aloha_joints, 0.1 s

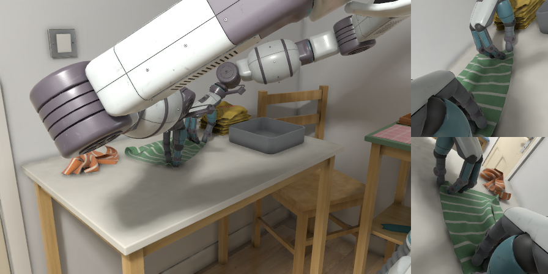R joints 74 50 -81 82 100 -41 -48, 722 -234 20, 1 2 -100, 43 90 3, 12, tips 21 44 152, 30 76 155, 6 77 154. L joints 68 35 -82 103 30 -53 46, 651 -25 21, 3 -2 -100, -84 54 -4, 17, tips 21 -40 152, 30 -76 154, 6 -78 154. Torso joints 526. Camera -117 753 439, 61 -73 -30, -77 -64 0
[1.192, 0.602, -1.432, 1.791, 0.526, -0.920, 0.795, 0.14, 0.021, -0.040, 0.152, 0.030, -0.076, 0.154, 0.006, -0.078, 0.154, 1.290, 0.872, -1.410, 1.435, 1.753, -0.723, -0.835, 0.10, 0.021, 0.044, 0.152, 0.030, 0.076, 0.155, 0.006, 0.077, 0.154, 0.526]

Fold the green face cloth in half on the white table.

[1.192, 0.600, -1.431, 1.787, 0.519, -0.917, 0.795, 0.00, 0.023, -0.057, 0.147, 0.030, -0.065, 0.151, 0.006, -0.073, 0.153, 1.289, 0.873, -1.410, 1.434, 1.753, -0.723, -0.838, 0.16, 0.021, 0.038, 0.154, 0.030, 0.076, 0.156, 0.006, 0.076, 0.155, 0.526]
